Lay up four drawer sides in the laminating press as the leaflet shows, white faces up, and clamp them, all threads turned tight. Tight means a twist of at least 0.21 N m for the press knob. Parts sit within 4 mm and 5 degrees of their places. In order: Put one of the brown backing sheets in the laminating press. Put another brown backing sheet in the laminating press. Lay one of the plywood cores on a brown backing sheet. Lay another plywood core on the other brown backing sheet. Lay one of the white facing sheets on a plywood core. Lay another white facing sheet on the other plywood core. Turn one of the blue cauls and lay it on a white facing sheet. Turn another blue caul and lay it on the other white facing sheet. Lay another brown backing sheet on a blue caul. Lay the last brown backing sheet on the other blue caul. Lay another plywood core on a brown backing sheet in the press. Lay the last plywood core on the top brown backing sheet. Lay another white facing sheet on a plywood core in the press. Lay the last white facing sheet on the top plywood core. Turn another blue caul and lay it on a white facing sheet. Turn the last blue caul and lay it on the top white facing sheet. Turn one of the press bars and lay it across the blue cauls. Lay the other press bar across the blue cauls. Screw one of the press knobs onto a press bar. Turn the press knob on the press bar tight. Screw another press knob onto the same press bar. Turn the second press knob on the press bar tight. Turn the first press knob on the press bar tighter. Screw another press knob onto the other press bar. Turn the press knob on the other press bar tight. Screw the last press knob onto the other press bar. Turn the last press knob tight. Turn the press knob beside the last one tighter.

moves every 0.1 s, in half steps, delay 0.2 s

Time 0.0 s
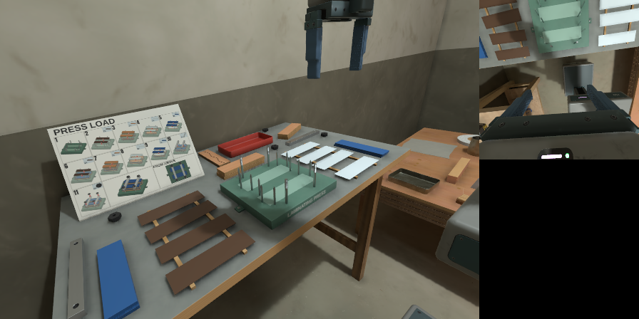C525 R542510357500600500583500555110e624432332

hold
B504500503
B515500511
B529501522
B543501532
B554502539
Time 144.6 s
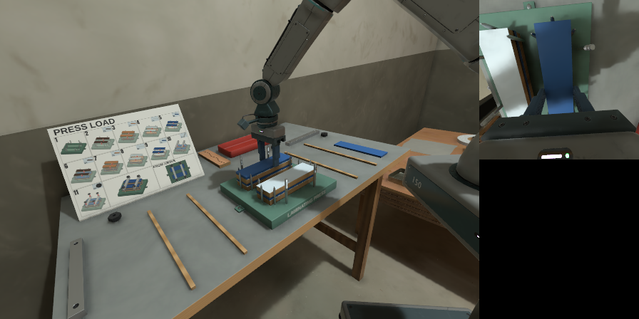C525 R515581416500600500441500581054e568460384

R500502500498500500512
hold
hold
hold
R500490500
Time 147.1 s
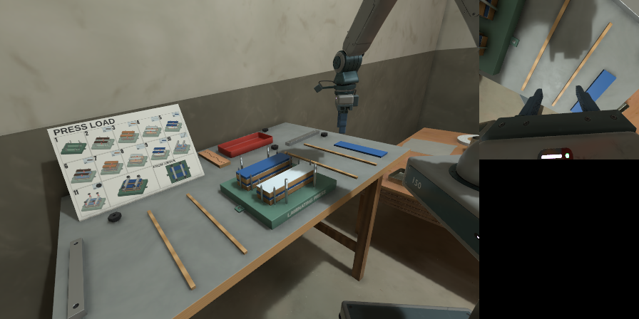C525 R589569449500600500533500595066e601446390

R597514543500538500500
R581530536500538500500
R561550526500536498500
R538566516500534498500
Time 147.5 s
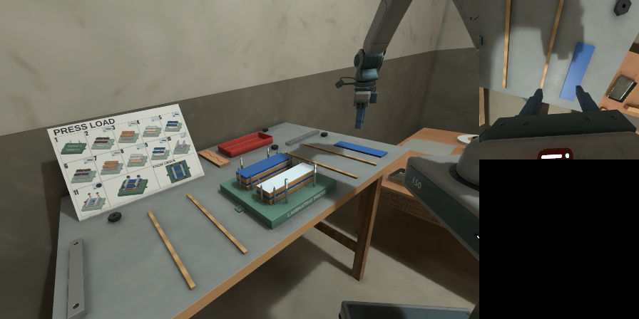C525 R610570459499600500557500582066e607449397

R518578506502530500500
R506572501502526500500
R500554500500518500500
R498530500500510500500
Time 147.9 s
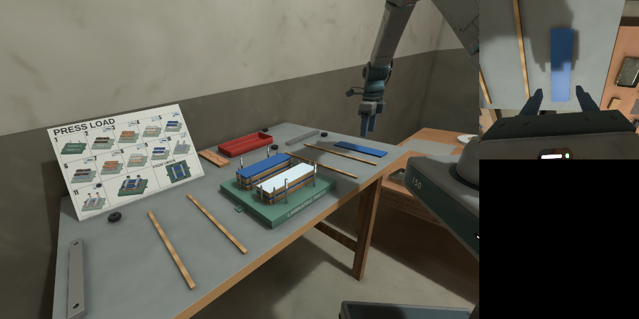C525 R619582463500600500575501566066e609457407

R500512500
hold
hold
R499512504
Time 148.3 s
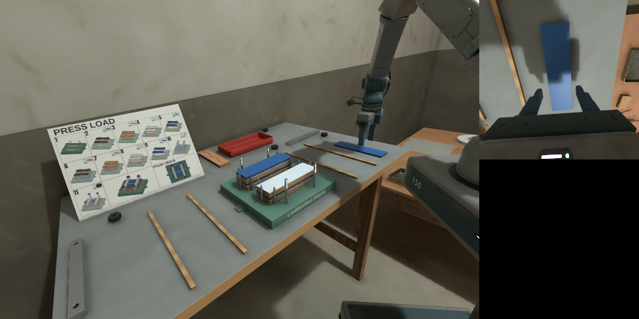C525 R620590463500600500581501559066e608461412

R497526507500502500500
R498534509
R499534506
R500528502
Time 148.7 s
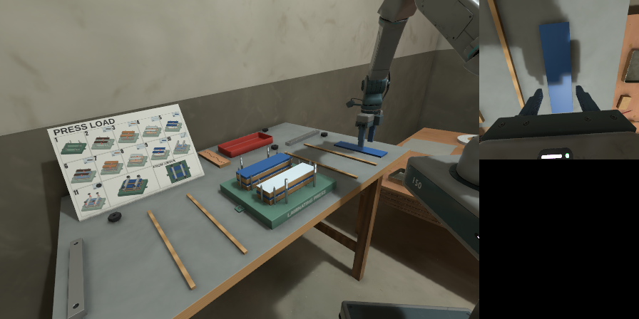C525 R619593463500600500581500559066e608463414

R500520500
R498510500
hold
hold
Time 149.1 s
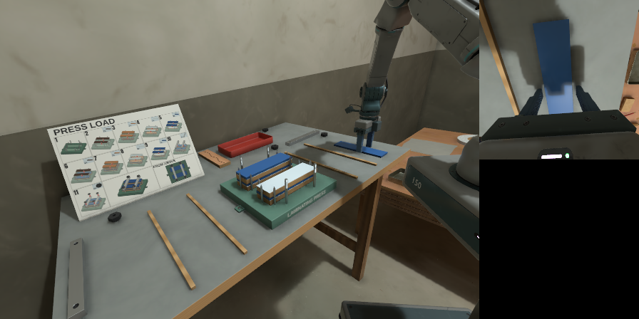C525 R619599464500600500581500558066e608467417

hold
R500500500500500500477
hold
hold
hold
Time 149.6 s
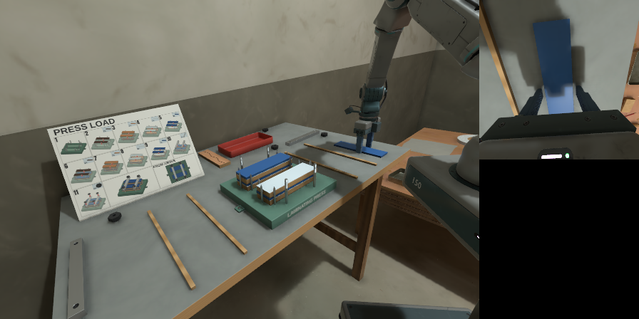C525 R619599464500600500581500558058e608467417

R500492498
R500476500
R500450500502494500500
R500426500502484500500
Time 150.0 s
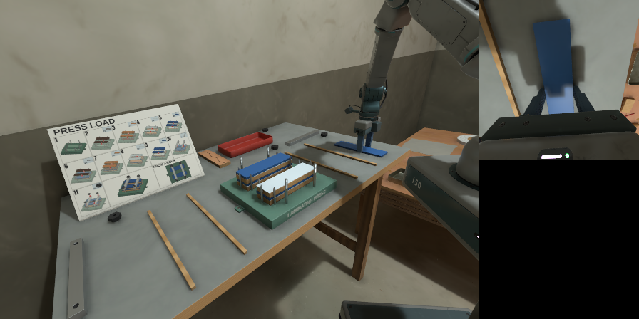C525 R619598464500600500581501558054e608467417

R498408498500474500500
R495396495498468500500
R481404486500462500500
R459424470500460500500
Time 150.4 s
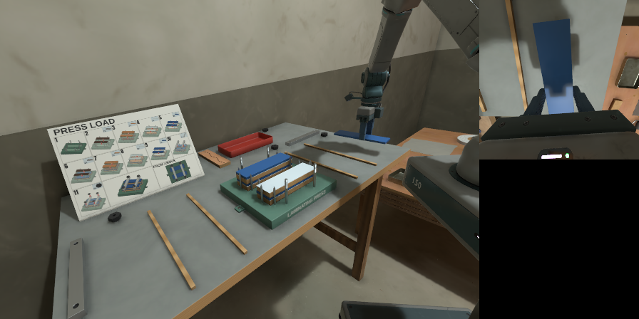C525 R619582464500600500573500568054e609458409

R437452452500460500500
R420474441500462500500
R412490433500462500500
R407498430498464500500
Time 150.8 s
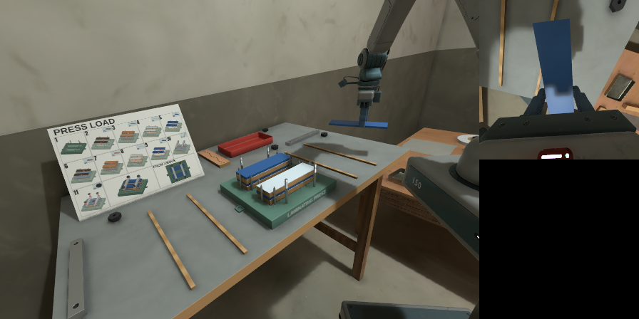C525 R609568457500600500551500586054e609448396

R407500430498464500500
R408500432500464500500
R409500429500464500500
R410498431500464500500
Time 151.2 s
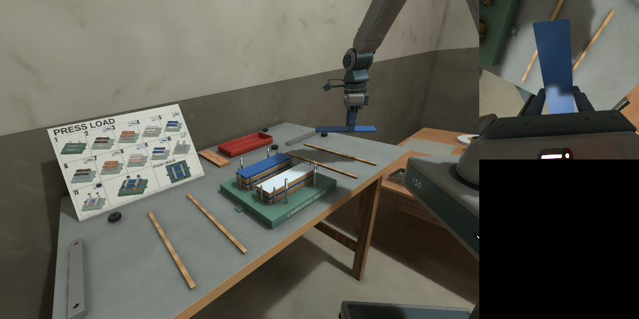C525 R590568442500600500527500596054e604444387

R408498432498464500500
R408500432498464500500
R407500430500464500500
R407500430500464500500
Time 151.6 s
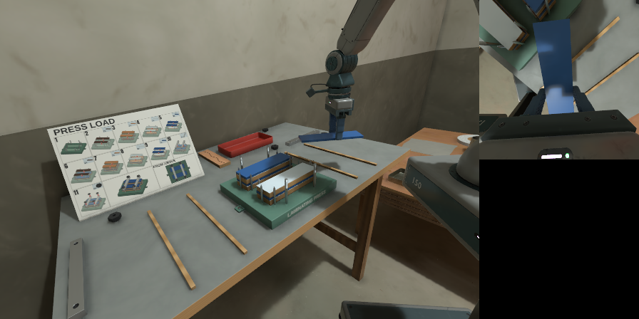C525 R571568428500600500501500600054e599442380

R409500429500464502500
R410500431498464502500
R408498432498462500500
R408500432500462500500
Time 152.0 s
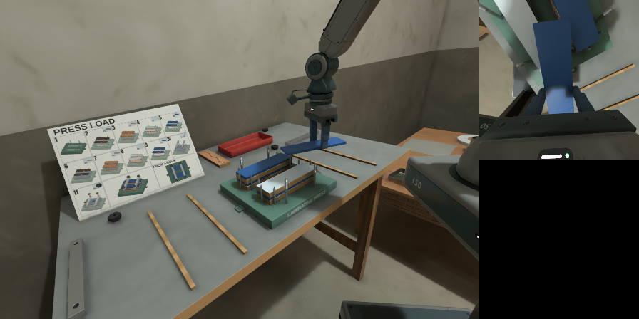C525 R553568413500600500475500597054e593441374

R417506436500466500500
R431516447500468502500
R452524465498474502500
R476528483500482500500
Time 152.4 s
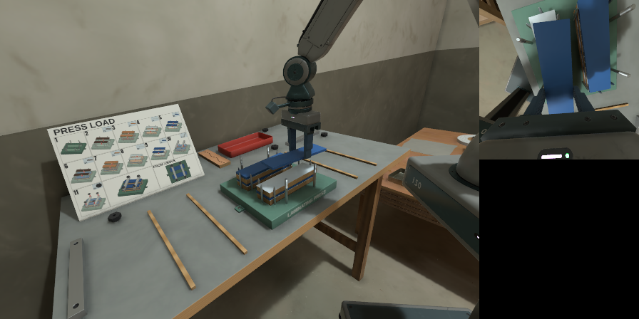C525 R535569400501600500451500587054e585443371

R491522494500490500500
hold
hold
hold
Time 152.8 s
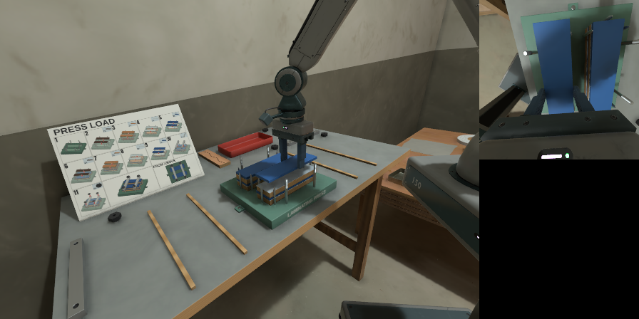C525 R530574396500600500441500581054e579447372

R500510500
R500520500500498500500e484508501
R500530500
R500530498
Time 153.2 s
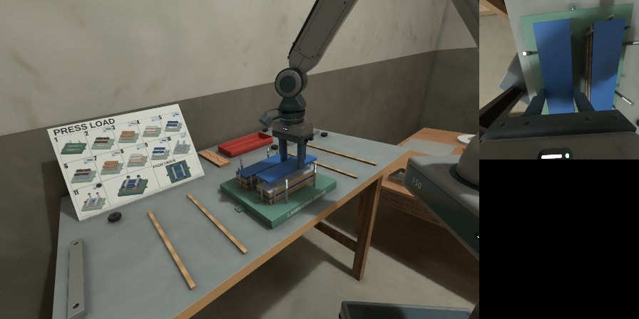C525 R530575396500600500441500581054e579447372

R500526500
R500518500
R500510500
hold
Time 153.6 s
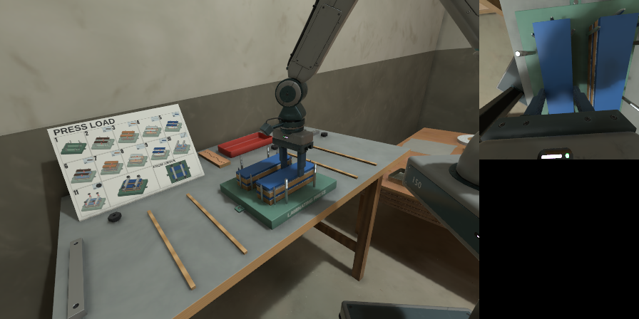C525 R530581396500600500441500581054e575450374

hold
R500502498498500502510
hold
hold
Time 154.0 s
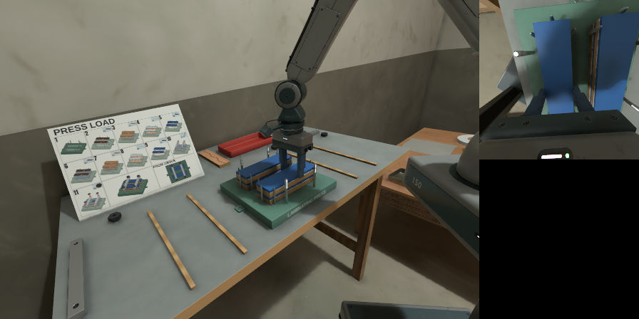C525 R530581396501600500441500581054e574450374

R500500502500500500500
R500492502
R500478500
R504460507
R509444525
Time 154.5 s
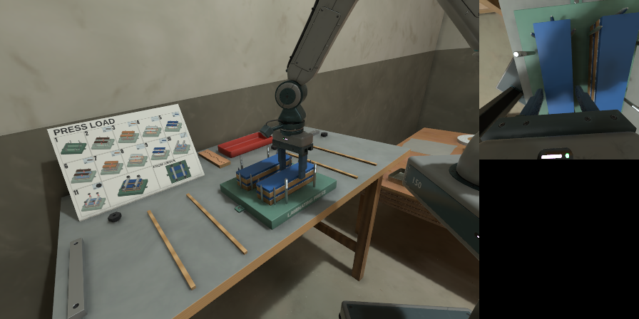C525 R530581396500600500441500581064e574450374

R517444552
R525460579
R533482595
R534494603
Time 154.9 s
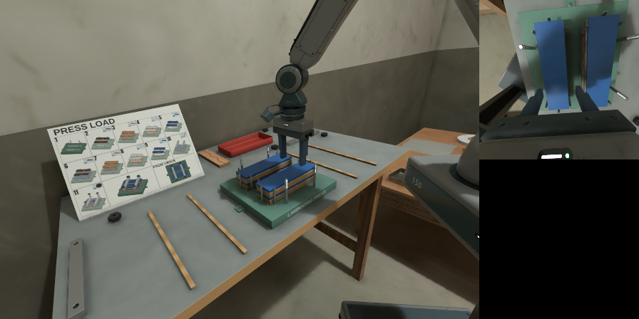C525 R531571401500600500441500581064e581446373

R534498603
R534500603
R534502603
R536502603
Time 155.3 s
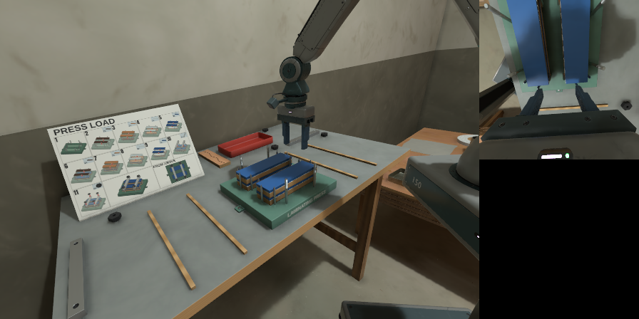C525 R538569422500600500441500581064e585448382

R536500603
R535500605
R535500605500498500500
R534500603
